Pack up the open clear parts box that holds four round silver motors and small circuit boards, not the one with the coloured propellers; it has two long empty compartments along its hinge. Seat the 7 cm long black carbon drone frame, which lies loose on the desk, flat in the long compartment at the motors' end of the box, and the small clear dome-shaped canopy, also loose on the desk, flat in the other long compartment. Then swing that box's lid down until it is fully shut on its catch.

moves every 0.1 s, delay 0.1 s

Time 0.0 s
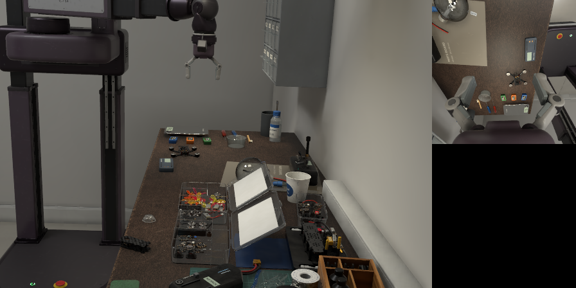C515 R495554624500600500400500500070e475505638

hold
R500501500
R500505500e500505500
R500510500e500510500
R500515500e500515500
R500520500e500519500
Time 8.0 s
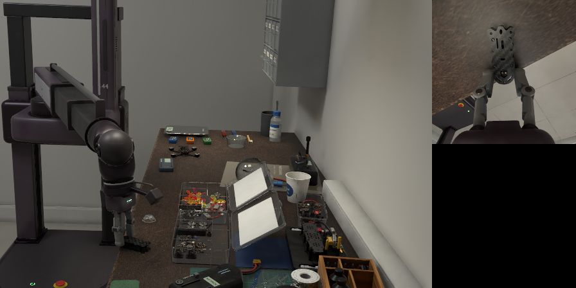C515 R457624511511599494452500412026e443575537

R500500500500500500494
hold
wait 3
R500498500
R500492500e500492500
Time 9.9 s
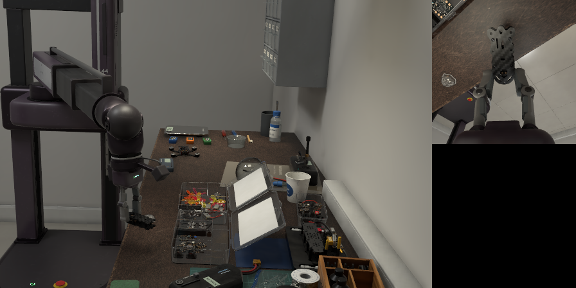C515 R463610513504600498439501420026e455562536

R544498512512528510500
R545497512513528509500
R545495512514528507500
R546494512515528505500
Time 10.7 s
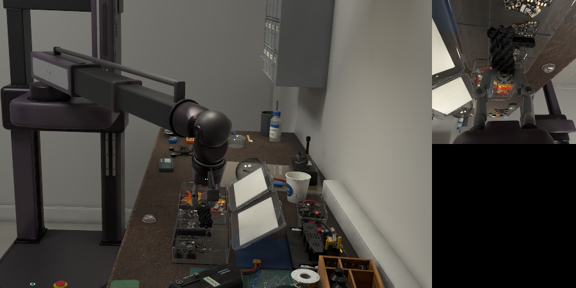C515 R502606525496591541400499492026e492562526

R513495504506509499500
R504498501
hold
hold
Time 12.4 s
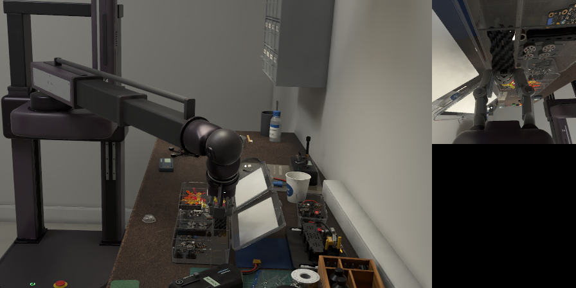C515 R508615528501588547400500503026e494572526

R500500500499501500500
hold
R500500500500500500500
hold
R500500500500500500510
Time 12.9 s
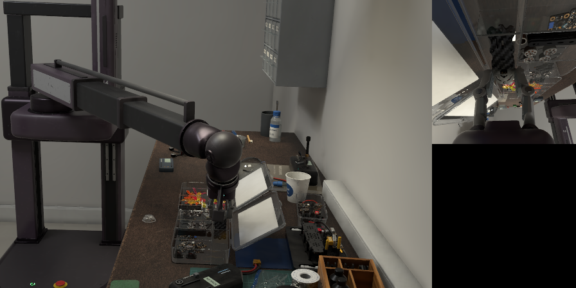C515 R508615528502588547400500504026e494572527

R500500500500500500508
hold
hold
hold
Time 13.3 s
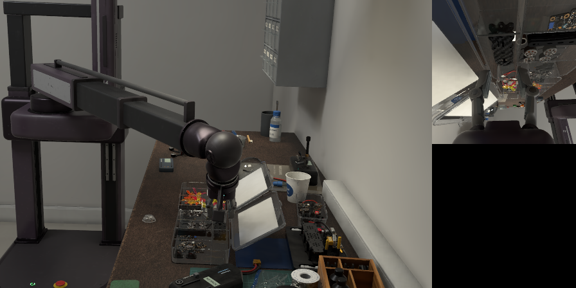C515 R508615528502588547400500504034e494572527

hold
R500499500
R500493500e500494500
R500486500e500486500
R500481500e500482500
R500483500e499483500
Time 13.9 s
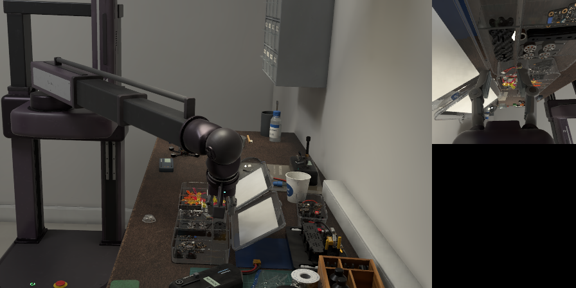C515 R508611528502588547400500504034e494567527

R500489500e499490500
hold
hold
R499501500500499500500
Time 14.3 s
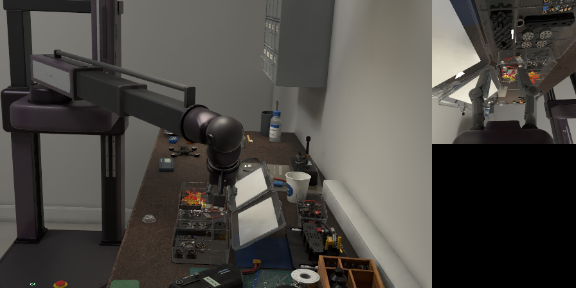C515 R508607528502588547400500504034e494564527

R494502502498492500500
R489503505497484500500
R484504507495476499500
R480504508494470499504
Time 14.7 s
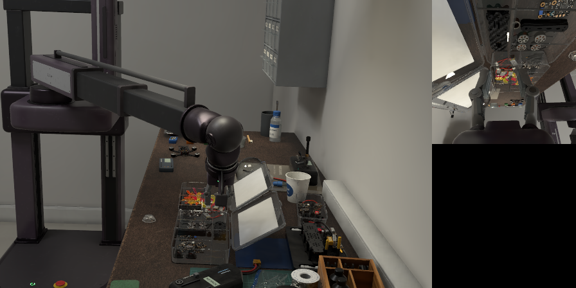C515 R504608530494590543401500487034e494565530

R479504509493468498500
R479504508493468497508
R479503508494468497500
R479503508494467496504
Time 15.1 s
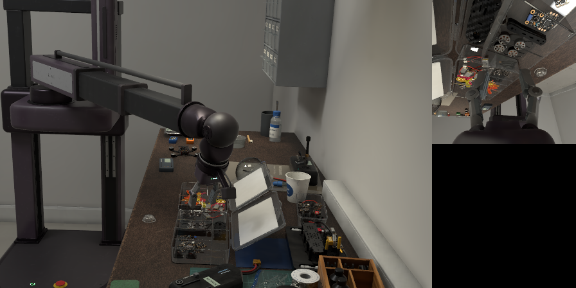C515 R495610533481594528419501442042e490564541

R480503509495467495500
R480503509495468495504
R480503509496468494500
R479503509497467494500
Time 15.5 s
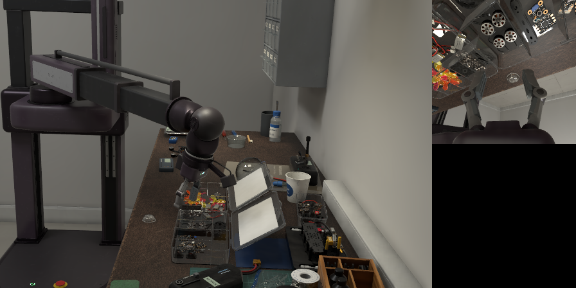C515 R486612536479597510456500410049e481564553

R479502508498467494500
R480502509499468493500
R480501509500468493500
R480501509500467493500
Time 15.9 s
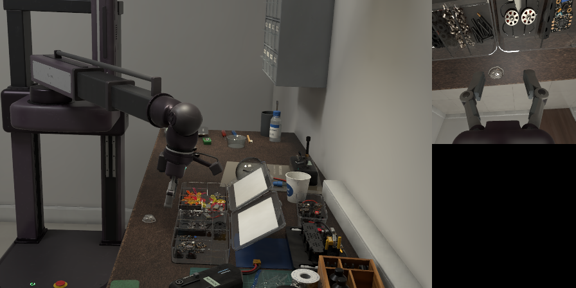C515 R476613540487599500505500400049e468564562

R480501509501467493500
R480501509502469494500
R484500507502474495500
R489500505502480497500
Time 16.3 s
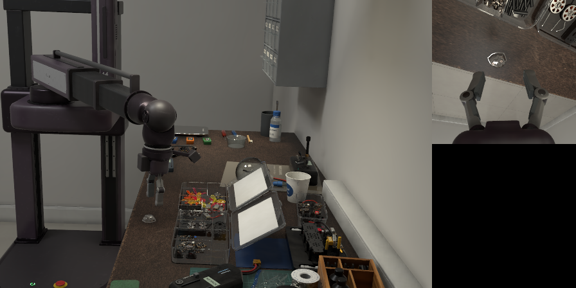C515 R467613544498600498551500414049e456564566

R494500503502490498500
R498500501501497499500
hold
R500500500
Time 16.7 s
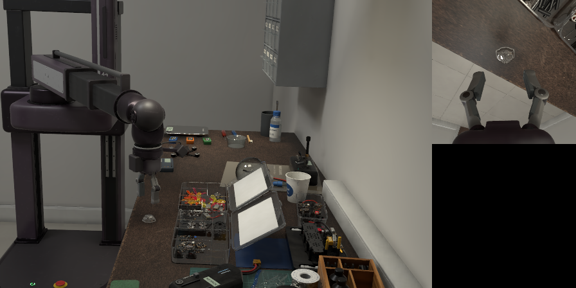C515 R465613545500600500562500422049e453564566

R500501500
R500505500e500506500
R500513500e501513500
R500521500e500519500
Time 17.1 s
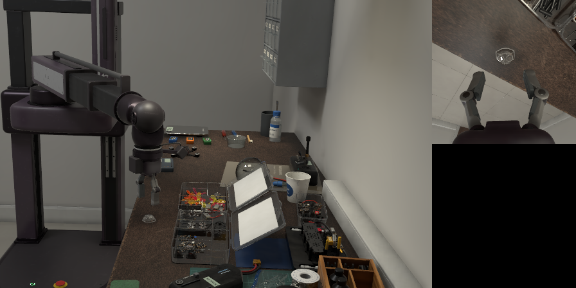C515 R465616545500600500562500422049e453567566

R500524500e500522500
R500522500e500522500
R500516500e500516500
hold
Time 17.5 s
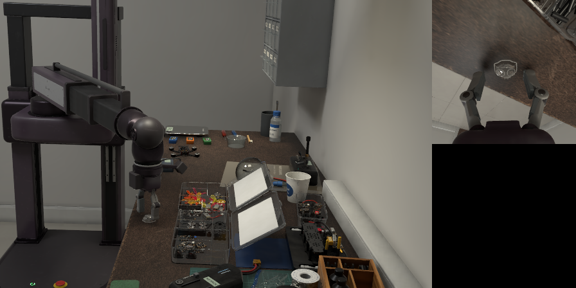C515 R465625545500600500562500422049e453576566

hold
hold
R502500500
R503500500500499500478
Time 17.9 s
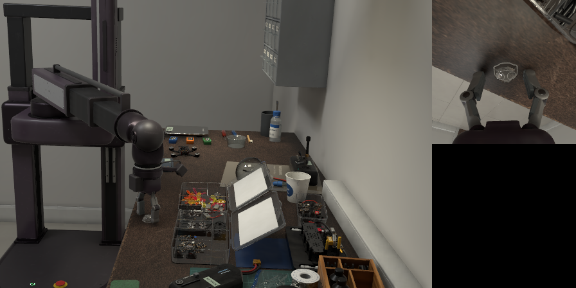C515 R465625545500600500562500422049e454576566

hold
hold
R500500499
hold
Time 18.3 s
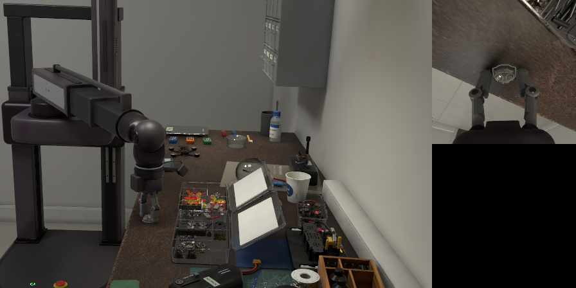C515 R466625545500600500563500422030e454576566

R500500500
hold
R500500500500500500497
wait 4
R500498500
